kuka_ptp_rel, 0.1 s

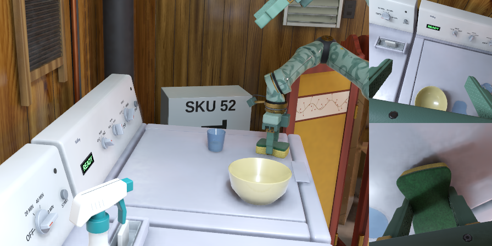R joints 133 56 -125 123 127 -90 104, 428 -262 20, -1 -1 -100, -30 -95 1, 49. L joints 159 24 -92 80 141 -117 95, 509 123 460, 69 0 -73, 0 -100 0, 110. Torso joints 251. Camera 546 1168 571, 11 -94 -32, -99 -12 3

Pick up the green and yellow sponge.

R: PTP_REL {A1 0.34, A2 0.03, A3 0.04, A4 0.14, A5 0.36, A6 -0.24, A7 0.14}
R: GRIP(47.8)
